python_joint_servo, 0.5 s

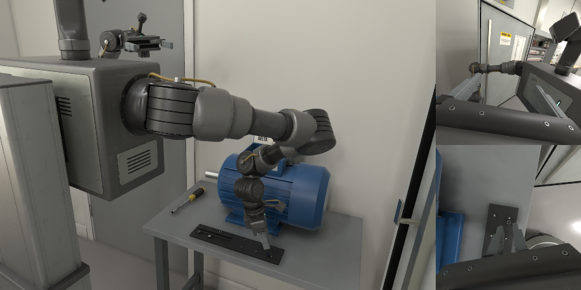R joints 77 37 -126 110 -66 -37 48, 412 -355 63, 15 -28 -95, -89 -45 0, 19. L joints 72 29 -24 116 -58 44 -89, 370 61 673, -46 -89 -7, -88 46 -6, 110. Torso joints 779. Base. Camera -394 -632 701, 81 47 -33, 51 -86 2
right.servo_j([1.344, 0.644, -2.192, 1.914, -1.152, -0.644, 0.846])
right.gripper.move(0.019)
left.servo_j([1.258, 0.508, -0.416, 2.019, -1.010, 0.773, -1.548])
left.gripper.move(0.110)
torso.move(0.779)
base.move(0.000, 0.000, 0.000)

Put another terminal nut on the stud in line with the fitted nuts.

right.servo_j([1.251, 0.663, -2.138, 1.797, -1.090, -0.662, 0.729])
left.servo_j([1.255, 0.509, -0.415, 2.020, -1.010, 0.774, -1.550])
